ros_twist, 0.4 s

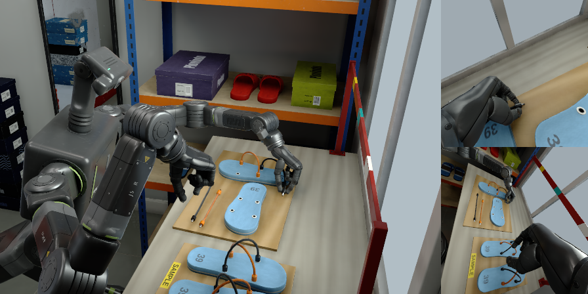R 427 -280 256, 0 1 -100, 67 74 0, 11, tips 15 29 124, 15 65 125, 6 44 74, -10 40 66, -21 39 60. L 677 127 24, -10 -34 -94, -96 27 1, 2, tips 15 -32 124, 16 -55 125, 7 -44 67, -10 -40 59, -21 -40 54. Base. Camera 537 -1055 766, -5 89 -45, 100 8 3

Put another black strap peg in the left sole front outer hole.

right_twist: {linear: {x: 0.000, y: 0.000, z: 0.000}, angular: {x: 0.00, y: 0.00, z: 0.00}}
right_gripper: {position: 0.011}
right_thumb: {thumb_x: 0.000, thumb_y: 0.000, thumb_z: 0.000}
right_index: {index_x: 0.000, index_y: 0.000, index_z: 0.000}
right_middle: {middle_x: 0.000, middle_y: 0.000, middle_z: 0.000}
right_ring: {ring_x: 0.000, ring_y: 0.000, ring_z: 0.000}
right_little: {little_x: 0.000, little_y: 0.000, little_z: 0.000}
left_twist: {linear: {x: -0.032, y: 0.003, z: 0.070}, angular: {x: 0.30, y: -0.06, z: -0.05}}
left_gripper: {position: 0.000}
left_thumb: {thumb_x: -0.001, thumb_y: 0.013, thumb_z: 0.004}
left_index: {index_x: -0.002, index_y: -0.014, index_z: 0.006}
left_middle: {middle_x: 0.000, middle_y: -0.002, middle_z: -0.006}
left_ring: {ring_x: 0.000, ring_y: -0.004, ring_z: -0.002}
left_little: {little_x: -0.002, little_y: -0.004, little_z: -0.006}
cmd_vel: {linear: {x: 0.000, y: 0.000}, angular: {z: 0.000}}
